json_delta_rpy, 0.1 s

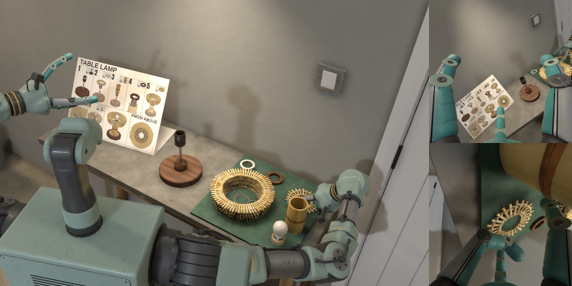R 571 -493 25, 37 38 -85, 60 60 53, 110, tips 0 26 97, 71 41 147, -71 41 147. L 431 201 463, 79 -61 -7, -61 -79 0, 142, tips 0 82 147, 71 -41 147, -71 -41 147. Base. Camera -455 -330 1034, 78 13 -61, 19 -98 3

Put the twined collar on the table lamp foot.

{"right": {"position": {"x": -0.8, "y": -0.2, "z": -3.0}}}
